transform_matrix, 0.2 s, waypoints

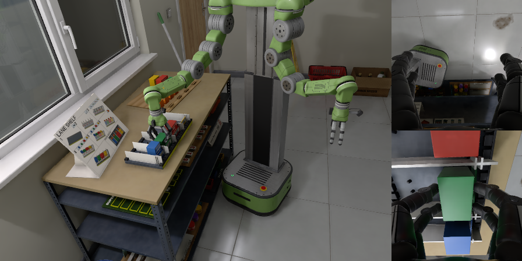R 669 -221 84, 0 0 -100, -31 95 0, 48, tips 18 -32 146, 18 32 146, -18 32 146, -18 -32 146. L 212 528 88, 0 0 -100, 97 26 0, 126, tips 18 74 147, 18 -74 147, -18 -74 147, -18 74 147. Base. Camera 1492 758 957, -62 -55 -56, -61 79 -10
right matrix: -0.951 -0.310 0.003 0.669 -0.310 0.951 -0.001 -0.221 -0.003 -0.001 -1.000 0.084; gripper: 0.048; thumb: 0.018 -0.032 0.146; index: 0.018 0.032 0.146; middle: -0.018 0.032 0.146; ring: -0.018 -0.032 0.146
left matrix: -0.261 0.965 0.002 0.212 0.965 0.261 0.000 0.528 -0.001 0.002 -1.000 0.088; gripper: 0.126; thumb: 0.018 0.074 0.147; index: 0.018 -0.074 0.147; middle: -0.018 -0.074 0.147; ring: -0.018 0.074 0.147
base: 0.000 0.000 0.000

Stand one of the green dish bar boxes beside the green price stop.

right matrix: -0.951 -0.310 0.004 0.669 -0.310 0.951 -0.001 -0.221 -0.003 -0.002 -1.000 0.087; gripper: 0.054; thumb: 0.018 -0.035 0.146; index: 0.018 0.035 0.146; middle: -0.018 0.035 0.146; ring: -0.018 -0.035 0.146
left matrix: -0.261 0.965 0.002 0.212 0.965 0.261 0.001 0.528 0.000 0.002 -1.000 0.089
